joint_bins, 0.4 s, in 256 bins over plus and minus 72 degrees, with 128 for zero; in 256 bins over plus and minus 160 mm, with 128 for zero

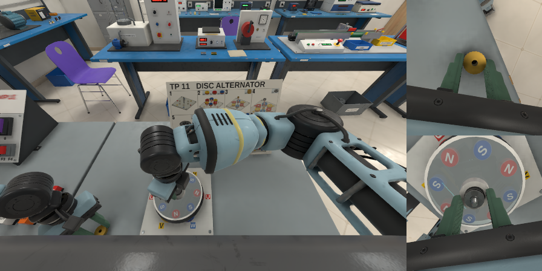R joints 106 0 -90 106 81 -93 38, 333 81 92, 0 0 -100, 92 -38 0, 35. L joints 103 89 -108 139 86 -66 -81, 238 311 19, -21 -27 -94, -79 61 0, 31. Torso joints 415. Base. Head 0 50. Camera 187 0 517, 64 0 -77, 0 -100 0

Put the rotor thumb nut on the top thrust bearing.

131 132 132 133 132 125 129 162 132 128 134 132 134 122 133 48 128 128 128 128 128 128
